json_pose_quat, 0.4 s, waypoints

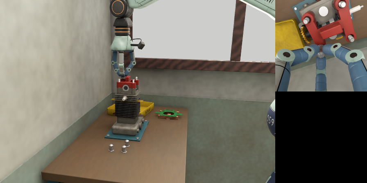R 605 -202 234, -1 -1 -100, 89 45 -1, 8, tips 0 -12 146, 10 5 146, -12 6 146. Base. Camera 520 792 411, 2 -97 -25, -100 -3 1
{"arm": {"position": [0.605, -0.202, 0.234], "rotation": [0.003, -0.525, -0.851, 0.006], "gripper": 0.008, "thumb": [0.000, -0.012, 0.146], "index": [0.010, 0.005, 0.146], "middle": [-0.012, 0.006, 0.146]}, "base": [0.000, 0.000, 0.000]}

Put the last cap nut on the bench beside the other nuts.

{"arm": {"position": [0.606, -0.202, 0.234], "rotation": [0.005, -0.093, -0.996, 0.002], "gripper": 0.000, "thumb": [0.000, 0.001, 0.140], "index": [-0.006, -0.004, 0.136], "middle": [0.004, -0.003, 0.137]}}
